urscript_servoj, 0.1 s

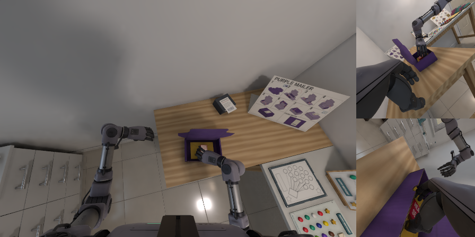R joints -31 4 122 46 -66 -107, 284 -172 43, 50 4 -87, 0 100 4, 59, tips 14 9 125, 24 84 126, 5 84 126, -14 84 122, -36 84 109. L joints -3 19 111 71 -94 -71, 363 192 121, 1 -26 -96, -3 96 -26, 42, tips 15 -19 125, 23 -75 126, 5 -75 125, -13 -75 122, -34 -76 109. Torso joints 569. Base. Head 0 69. Camera 216 0 856, 36 0 -93, 0 -100 0
servoj([-0.5429, 0.0778, 2.1323, 0.8096, -1.1476, -1.8624]) # right
rq_move(97) # right
set_thumb([0.014, 0.009, 0.125]) # right
set_index([0.024, 0.084, 0.126]) # right
set_middle([0.005, 0.084, 0.126]) # right
set_ring([-0.014, 0.084, 0.122]) # right
set_little([-0.036, 0.084, 0.109]) # right
servoj([-0.0529, 0.3302, 1.9442, 1.2465, -1.6397, -1.2422]) # left
rq_move(144) # left
set_thumb([0.015, -0.019, 0.125]) # left
set_index([0.023, -0.075, 0.126]) # left
set_middle([0.005, -0.075, 0.125]) # left
set_ring([-0.013, -0.075, 0.122]) # left
set_little([-0.034, -0.076, 0.109]) # left
set_torso([0.569])
set_base([0.000, 0.000, 0.0000])
set_head([0.0010, 1.2000])

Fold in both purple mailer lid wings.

servoj([-0.5523, 0.0816, 2.1861, 0.7975, -1.1765, -1.8254]) # right
set_thumb([0.015, 0.010, 0.125]) # right
set_middle([0.005, -0.076, 0.125]) # left
set_ring([-0.013, -0.076, 0.122]) # left
set_base([0.000, 0.000, 0.0001])
set_head([-0.0005, 1.2000])
